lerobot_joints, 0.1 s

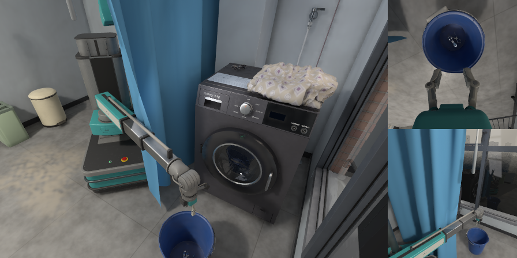R joints -26 182 200 0 -90 -87, 823 384 457, 1 0 -100, 92 40 0, 42. Torso joints 152. Camera 1363 263 1292, -79 20 -57, 24 97 1
{"j1.pos": -26.4, "j2.pos": 182.4, "j3.pos": 200.0, "j4.pos": -0.2, "j5.pos": -89.7, "j6.pos": -87.2, "grip.pos": 60, "t1.pos": 152.4}

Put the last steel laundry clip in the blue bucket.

{"j1.pos": -26.4, "j2.pos": 182.5, "j3.pos": 200.0, "j4.pos": -0.2, "j5.pos": -89.7, "j6.pos": -87.2, "grip.pos": 60, "t1.pos": 180.5}
